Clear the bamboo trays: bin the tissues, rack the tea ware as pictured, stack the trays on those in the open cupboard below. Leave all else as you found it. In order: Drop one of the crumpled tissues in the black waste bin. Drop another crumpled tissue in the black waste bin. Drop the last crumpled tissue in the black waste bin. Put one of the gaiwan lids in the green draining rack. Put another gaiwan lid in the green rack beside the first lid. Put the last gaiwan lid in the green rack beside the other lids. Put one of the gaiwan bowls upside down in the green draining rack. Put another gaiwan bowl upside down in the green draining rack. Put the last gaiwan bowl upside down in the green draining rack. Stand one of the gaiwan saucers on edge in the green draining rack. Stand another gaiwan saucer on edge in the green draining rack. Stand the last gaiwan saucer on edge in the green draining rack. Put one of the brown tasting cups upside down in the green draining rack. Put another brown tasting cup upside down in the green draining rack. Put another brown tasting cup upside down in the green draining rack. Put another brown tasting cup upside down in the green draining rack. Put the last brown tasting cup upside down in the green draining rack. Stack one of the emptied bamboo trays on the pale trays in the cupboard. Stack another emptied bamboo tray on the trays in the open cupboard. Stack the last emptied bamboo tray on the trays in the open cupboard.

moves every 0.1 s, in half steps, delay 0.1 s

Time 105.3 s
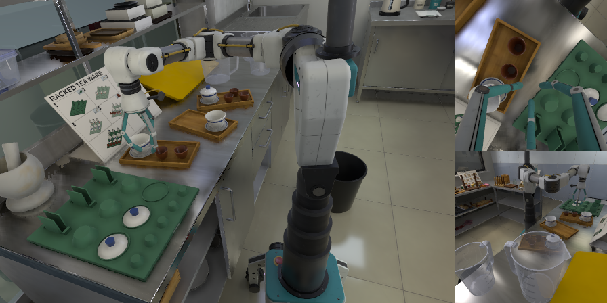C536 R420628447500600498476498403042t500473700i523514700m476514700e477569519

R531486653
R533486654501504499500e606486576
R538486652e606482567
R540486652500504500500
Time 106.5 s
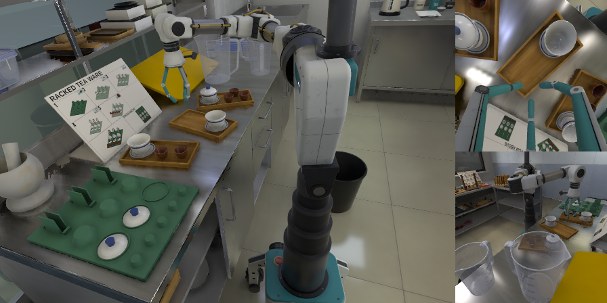C536 R440622525500600498470498405042t500473700i523514700m476514700e529563547

R568486643503504500500
R570486640503504500500
R573486637503504500500
R569486625
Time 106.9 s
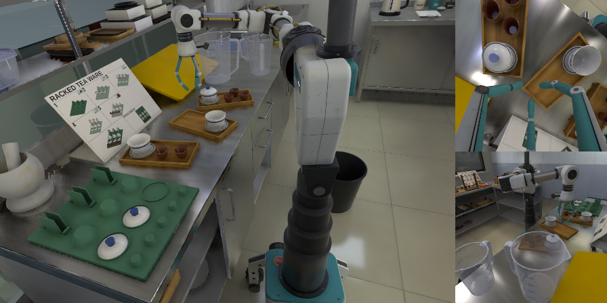C536 R451620549500600499468499405042t500473700i523514700m476514700e542561549

R561488607503504500500
R546490580
R533492554
R519494529
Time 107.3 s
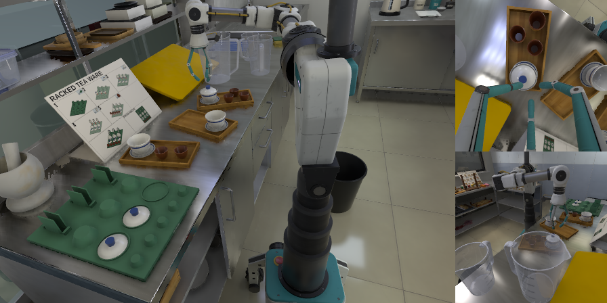C536 R461619569500600499466499406042t500473700i523514700m476514700e551559549

R510494510501500499500
hold
hold
hold
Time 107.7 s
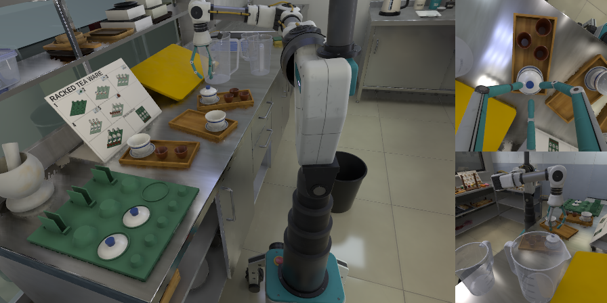C536 R463619573500600500466500406042t500473700i523514700m476514700e552559549

hold
hold
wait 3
R499514499
R497534500501500501500
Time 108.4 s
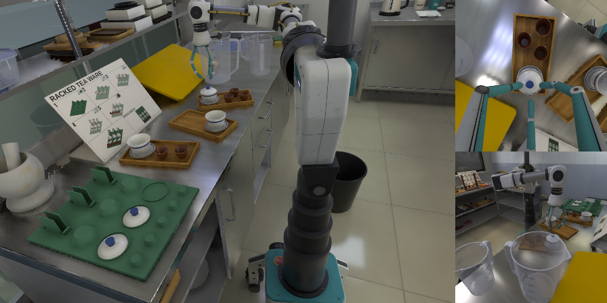C536 R463618573500600500466500406042t500473700i523514700m476514700e552559549

R496552501
R499558501
R500552500
R501542499t500503500i498498500m502499500
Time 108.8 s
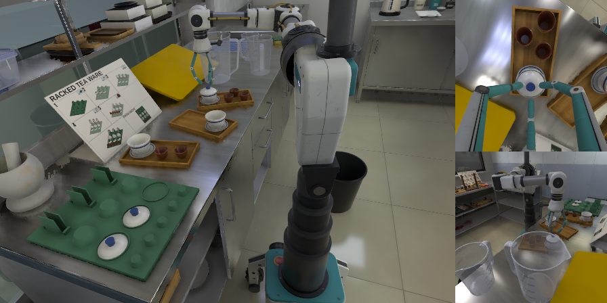C536 R462627573500600500466500406042t500473700i523514700m476514700e552560549

R501524499t500509500i493495500m507496500
R503512497t500512500i490494500m510494500
Rt500512500i489494500m510494500
R502500496t500503499i496498499m503498499
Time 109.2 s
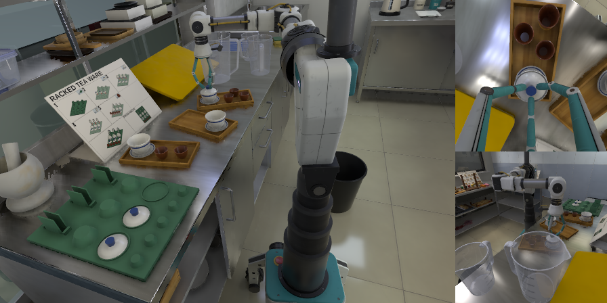C536 R462632573500600500466500406023t500483700i516509700m484509700e552560549

Rt500506497i493496497m507496497
R500500497t500509496i489493495m511494495
hold
R501490499
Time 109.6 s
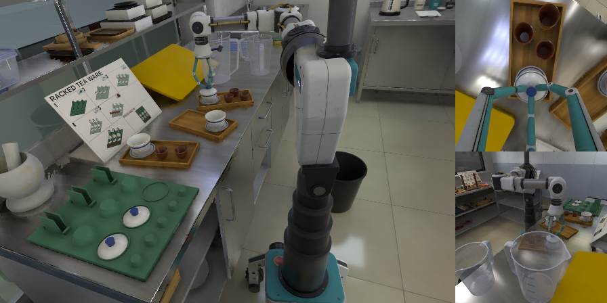C536 R462632573500600500466500406019t500485699i514508699m486508699e552560549

R503480497i489493496
R502474496m510493496
Rt500509497m511493496
R502486496i488493495
